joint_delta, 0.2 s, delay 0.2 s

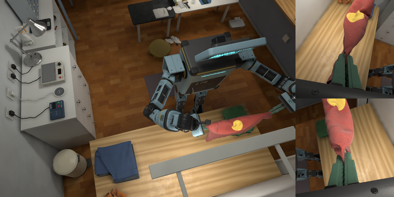R joints 94 42 -37 88 111 -105 -28, 451 -213 1341, 6 66 -75, 100 -8 1, 2. L joints 85 41 -29 93 108 -99 -22, 454 201 1336, 13 -75 -65, -98 -18 1, 2. Torso joints 516. Base. Camera 705 -596 2414, -42 10 -90, 24 97 -1

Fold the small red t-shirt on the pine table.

R526500474489520513500498 L475509510516502518492498 B500500500
